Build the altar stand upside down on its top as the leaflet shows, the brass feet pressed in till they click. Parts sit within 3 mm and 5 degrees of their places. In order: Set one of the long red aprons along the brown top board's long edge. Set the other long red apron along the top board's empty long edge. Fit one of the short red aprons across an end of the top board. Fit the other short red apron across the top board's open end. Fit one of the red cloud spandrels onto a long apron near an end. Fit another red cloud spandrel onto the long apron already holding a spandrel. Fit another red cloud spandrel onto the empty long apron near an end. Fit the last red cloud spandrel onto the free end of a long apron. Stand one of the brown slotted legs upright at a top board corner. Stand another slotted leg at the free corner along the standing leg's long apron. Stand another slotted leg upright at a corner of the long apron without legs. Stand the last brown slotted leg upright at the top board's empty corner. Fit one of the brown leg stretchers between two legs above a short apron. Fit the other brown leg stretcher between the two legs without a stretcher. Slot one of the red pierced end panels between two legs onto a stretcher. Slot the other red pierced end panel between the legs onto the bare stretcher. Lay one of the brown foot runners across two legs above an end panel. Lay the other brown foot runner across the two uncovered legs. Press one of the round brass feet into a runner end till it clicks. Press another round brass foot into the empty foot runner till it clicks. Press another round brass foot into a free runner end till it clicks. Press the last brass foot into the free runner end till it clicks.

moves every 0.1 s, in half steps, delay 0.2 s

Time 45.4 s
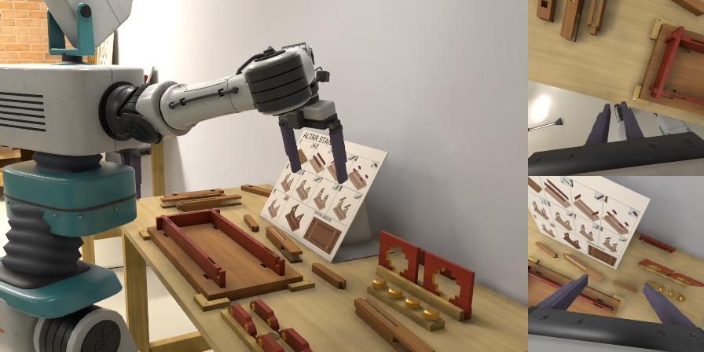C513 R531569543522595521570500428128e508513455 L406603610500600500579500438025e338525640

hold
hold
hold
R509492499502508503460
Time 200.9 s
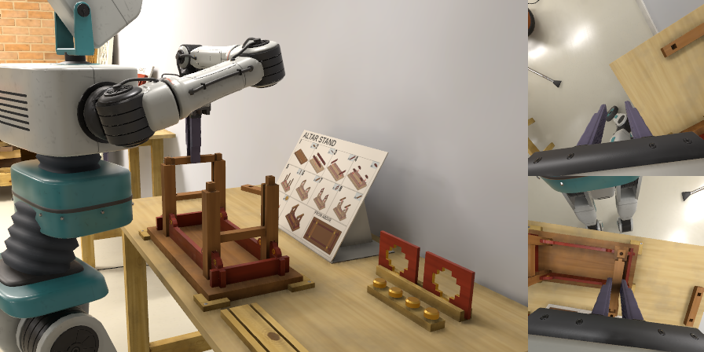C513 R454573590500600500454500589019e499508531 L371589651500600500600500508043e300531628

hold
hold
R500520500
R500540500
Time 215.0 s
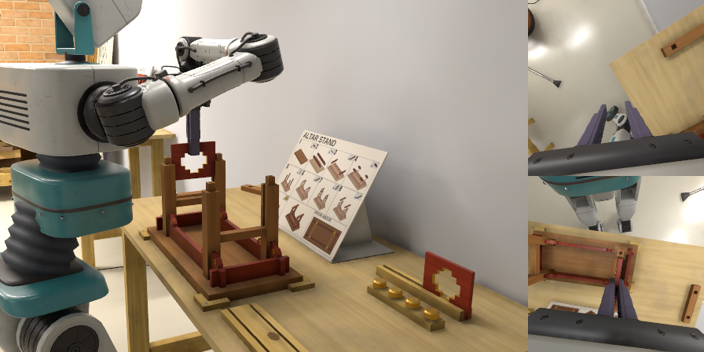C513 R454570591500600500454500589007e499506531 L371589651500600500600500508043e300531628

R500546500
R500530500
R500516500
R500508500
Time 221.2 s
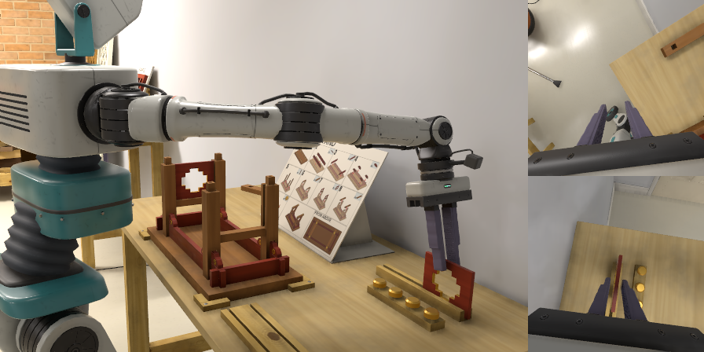C513 R592607493512597477411500454026e516533479 L371589651500600500600500508043e300532628

hold
R500500500500498500474
R500500500
hold
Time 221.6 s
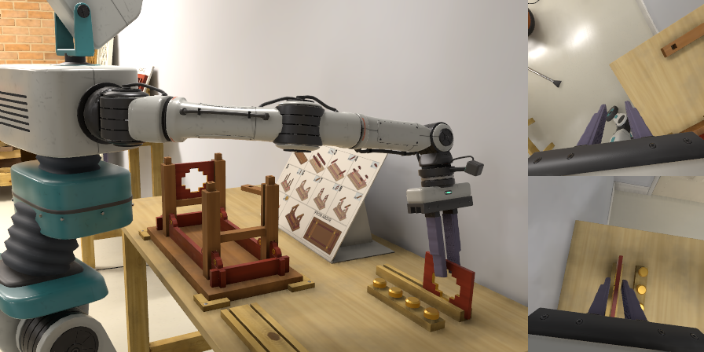C513 R593608493512597477411500454026e516533478 L371589651500600500600500508043e300532628

hold
hold
hold
hold
hold
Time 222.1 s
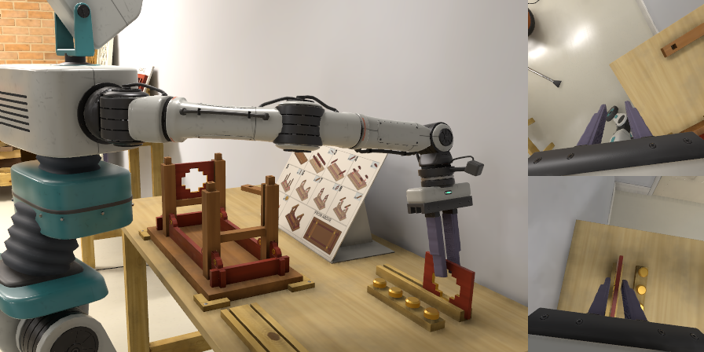C513 R593608493512597477412500453023e516533478 L371589651500600500600500508043e300532628

hold
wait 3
R500476500
R499452507501502499500
R491438533508510497500
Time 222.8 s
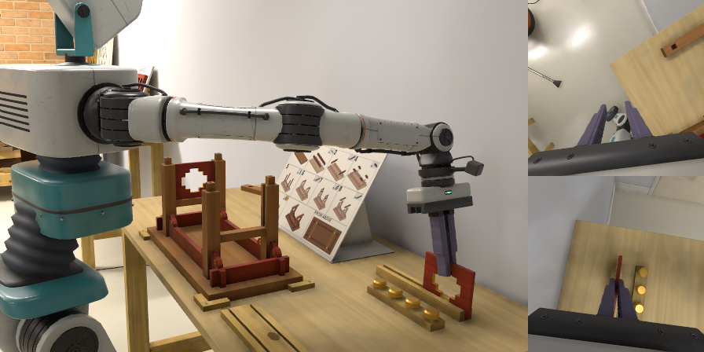C513 R593608493512597477412500453007e516532478 L371589651500600500600500508043e300532628

R480434561514520497500
R472432575518524498500
R467432577520524500500
R463430573518526501500
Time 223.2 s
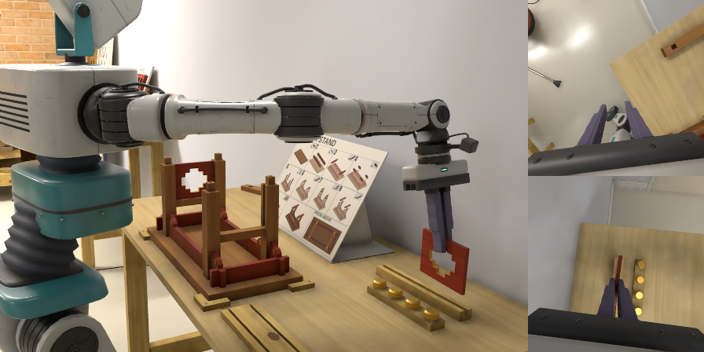C513 R590594502512598483407505463007e516526476 L371589651500600500600500508043e300532628

R459430569517526503500
R453430566516526504500
R447430563514526505500
R442432560514526505500
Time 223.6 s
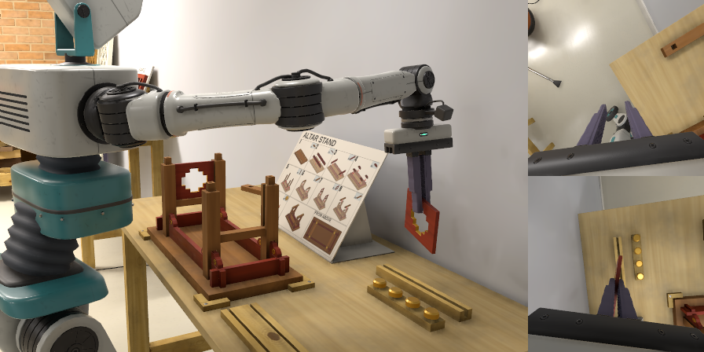C513 R581578518510599495402509483007e515521476 L371589651500600500600500508043e300532628

R437434553514528508500e496472496
R432436548512530511500
R426438545509530511500
R419442538507530513500
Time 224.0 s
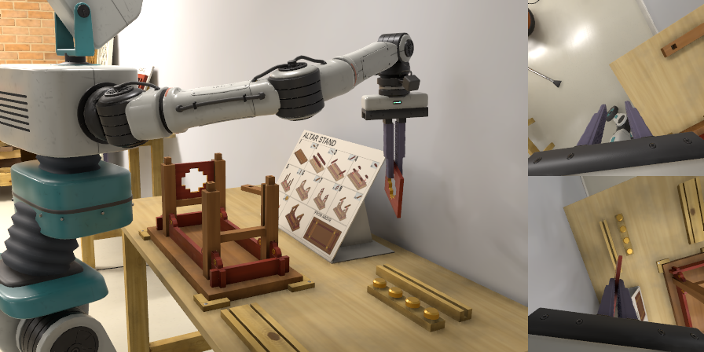C513 R568563531505600504400505504007e514515476 L371589651500600500600500508043e300531628

R414446531506532514500
R411454523502532516500
R408458517499532516500e491474492
R405468509497534514500e487466482
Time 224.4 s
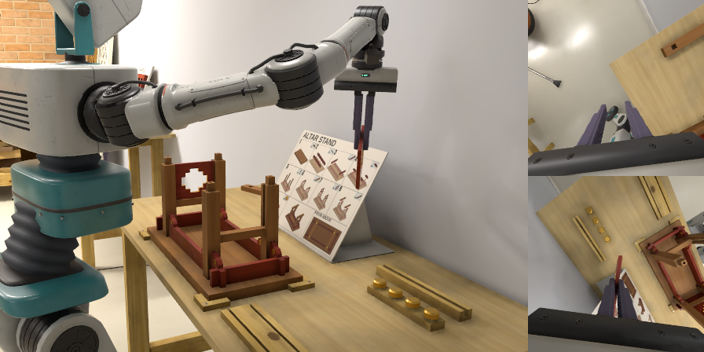C513 R550550539498600508404496528007e513512475 L371589651500600500600500508043e300531628

R402476500495534514500e487472476
R405484492492532514500e491484480
R408490486489532514500e493492482
R411498480487532513500
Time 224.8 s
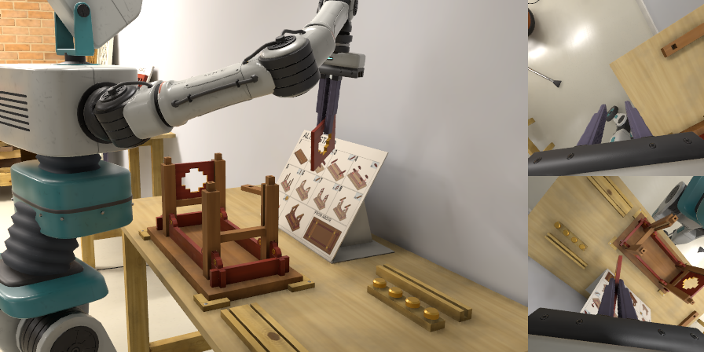C513 R528544540490599507415488551007e511506470 L371589651500600500600500508043e300531628

R413504475486532512500
R416510469485532510500
R420514465483532509500
R423518462482530507500
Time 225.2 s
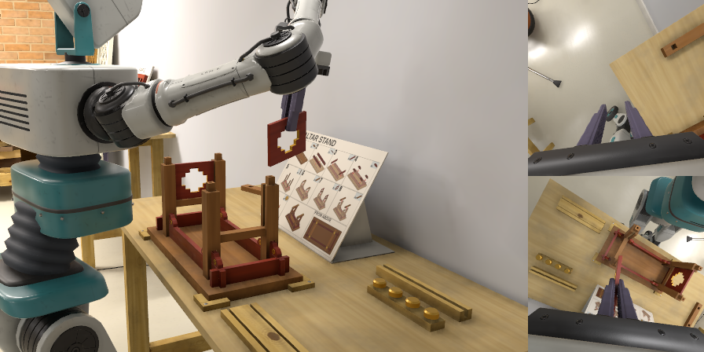C513 R509544535483599500431488572007e510506466 L371589651500600500600500508043e300531628

R429520459480528506500
R443516464483524503500
R460512475489518503500e494496489
R479508488494508503500
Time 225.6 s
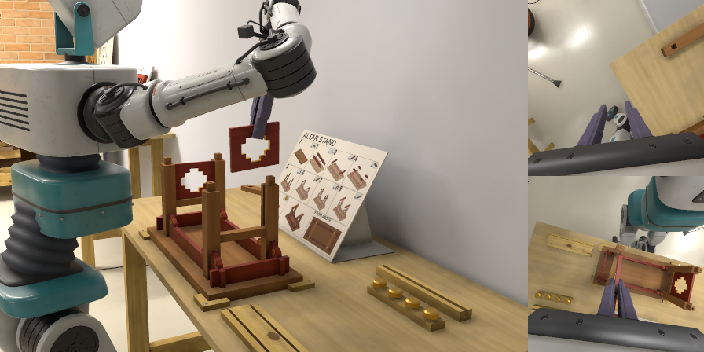C513 R493547526479597491449497586007e508507462 L371589651500600500600500508043e300531628

hold
R500500500499500501500
hold
R500502500
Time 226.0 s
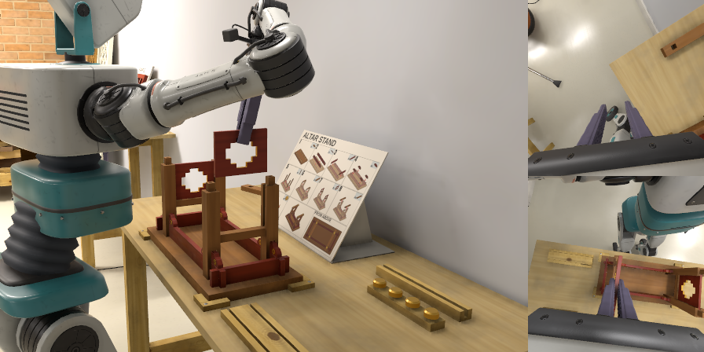C513 R489549524478597489454500589007e508507461 L371589651500600500600500508043e300531628

R500512500
R501522501
R501526501500500503500
R501526501
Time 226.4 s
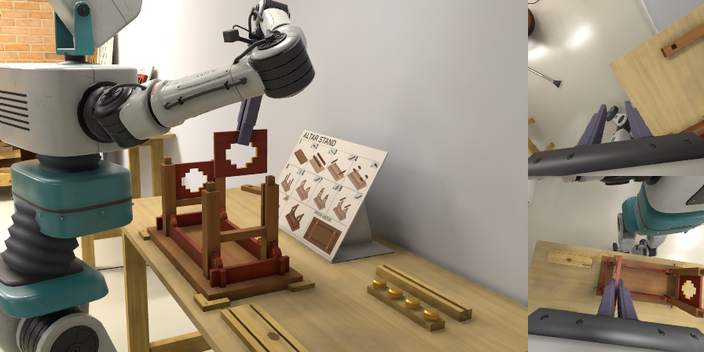C513 R489550524477597488454500589007e508508460 L371589651500600500600500508043e300531628

R500518500
R500512500
R500506500
R500504500
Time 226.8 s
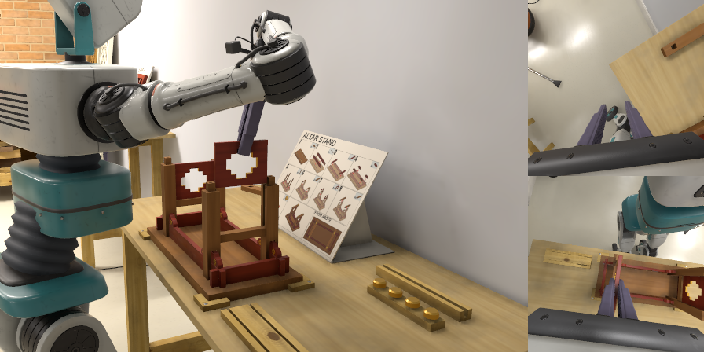C513 R489555524476596488454500589007e509510460 L371589651500600500600500508043e300531628

R501502501
R503500503
R500500503
R497500500
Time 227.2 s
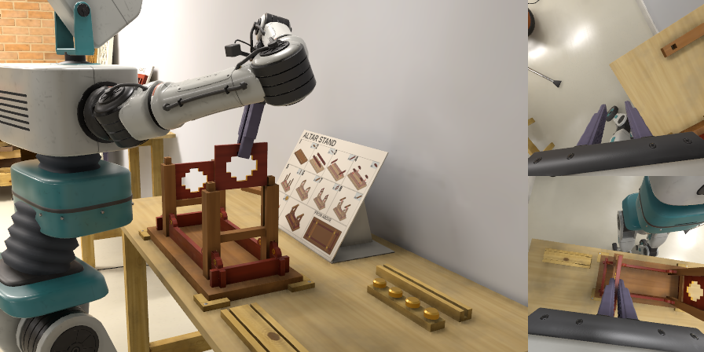C513 R489556524476596488454500589007e509510460 L371589651500600500600500508043e300531628

R496500499
R497500497
R501500496
R503500497
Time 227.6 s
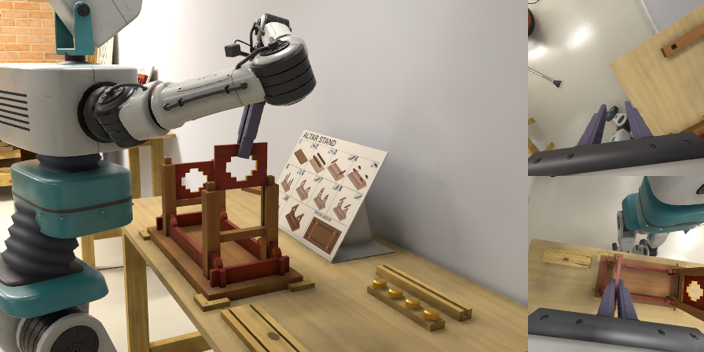C513 R489556524476596488454500589007e509510460 L371589651500600500600500508043e300531628

R503502500
R500504503
hold
hold
